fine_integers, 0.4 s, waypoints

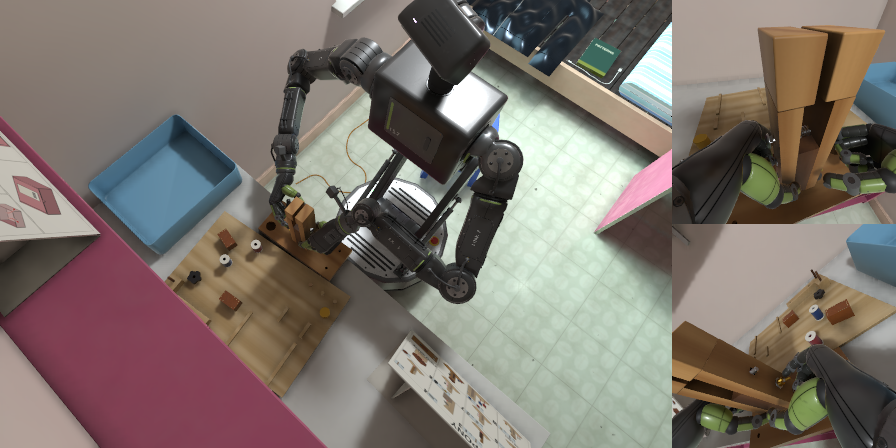R 412 -135 106, 16 95 -26, 94 -23 -25, 32, tips 15 14 124, 15 79 125, 6 43 74, -10 40 66, -22 39 59. L 421 -77 87, 5 -57 -82, -100 -10 1, 30, tips 15 -16 125, 15 -79 126, 6 -44 74, -10 -40 66, -21 -39 60. Base. Camera 681 259 1261, -27 -24 -93, -67 74 1
41221,-13472,10589,-16507,-10561,-10100,3212,1477,1430,12411,1476,7937,12506,640,4347,7394,-984,4002,6610,-2170,3886,5913,42113,-7673,8655,19758,-17861,6129,3016,1484,-1624,12455,1497,-7920,12556,644,-4360,7442,-1030,-4010,6585,-2122,-3930,5963,0,0,0

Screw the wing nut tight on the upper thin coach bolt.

41232,-13478,10581,-16506,-10558,-10098,3250,1471,1321,12401,1477,7939,12503,639,4348,7404,-990,4066,6530,-2130,3904,5873,42134,-7668,8643,19759,-17859,6128,1144,1890,-5591,11158,2017,-3796,11173,645,-4367,6929,-1026,-4006,6118,-2122,-3930,5664,17,42,4
